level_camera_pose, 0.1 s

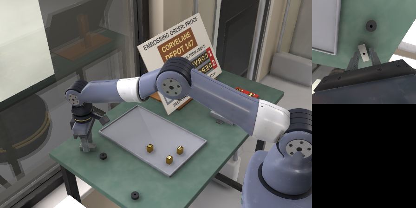R -256 848 902, -1 100 0, -10 0 -99, 34. Base. Camera 874, -1 60 80, 100 2 0
R436712476499600500490500401034 B500500500

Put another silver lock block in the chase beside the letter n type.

R436713476499600500490500401013
